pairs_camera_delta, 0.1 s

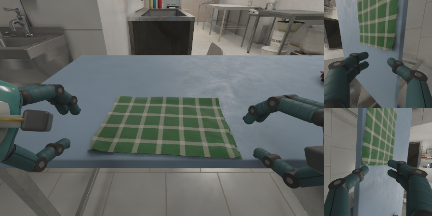R 159 45 255, -31 7 95, -12 -99 3, 40, tips 0 -29 146, 12 28 147, -12 28 147. L -164 31 267, 14 15 98, -6 99 -14, 39, tips 0 29 146, 12 -28 147, -12 -28 147. Base. Head 0 34. Camera 1065, 0 -82 -57

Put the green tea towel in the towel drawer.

R: position x=-9 y=-5 z=+0 rotation rx=-2.5 ry=+0.0 rz=-7.4 grip=+4 thumb thumb_x=+0 thumb_y=-2 thumb_z=+0 index index_x=+0 index_y=+1 index_z=+0 middle middle_x=+0 middle_y=+1 middle_z=+0 | L: position x=+0 y=-10 z=+3 rotation rx=-3.7 ry=+2.3 rz=+3.4 grip=+5 thumb thumb_x=+0 thumb_y=+2 thumb_z=+0 index index_x=+0 index_y=-2 index_z=+0 middle middle_x=+0 middle_y=-2 middle_z=+0 | base forward=+0 left=+0 turn_left=+0.0
